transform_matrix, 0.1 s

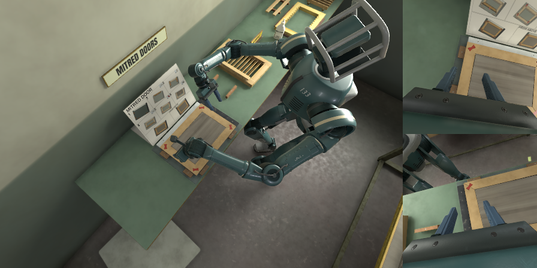R 462 -77 140, -43 44 -79, 72 69 -1, 60. L 670 158 138, 35 -36 -87, -72 -70 0, 60. Base. Camera 637 568 1131, -7 -44 -90, -99 14 1
right matrix: -0.542 0.722 -0.430 0.462 0.575 0.691 0.437 -0.077 0.613 -0.010 -0.790 0.140; gripper: 0.060
left matrix: 0.602 -0.718 0.348 0.670 -0.621 -0.696 -0.361 0.158 0.501 0.001 -0.865 0.138; gripper: 0.060
base: 0.000 0.000 0.000

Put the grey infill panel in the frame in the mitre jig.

done
